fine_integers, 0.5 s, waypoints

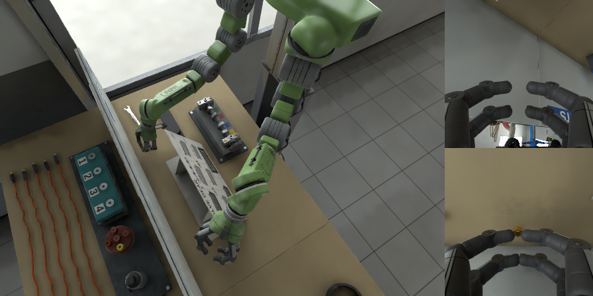R 619 -69 39, 34 1 -94, -5 100 0, 7, tips 19 -12 130, 18 11 130, -18 7 130, -18 -6 130. L 584 520 328, 60 28 -75, -50 86 -7, 17, tips 19 17 131, 18 -17 131, -18 -16 130, -18 17 131. Base. Camera 612 582 1119, -25 -38 -89, -87 50 3
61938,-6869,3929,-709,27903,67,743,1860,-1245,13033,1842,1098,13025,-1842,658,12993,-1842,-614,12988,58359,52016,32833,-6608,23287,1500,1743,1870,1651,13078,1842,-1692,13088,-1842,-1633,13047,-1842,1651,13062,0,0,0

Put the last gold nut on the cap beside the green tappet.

59268,-9449,14541,-6019,27489,946,0,1860,-839,12931,1842,603,12845,-1842,260,12894,-1842,-219,12889,58223,52001,32885,-6508,23320,1521,1785,1871,1646,13078,1842,-1717,13083,-1842,-1613,13054,-1842,1629,13069,-17,18,5
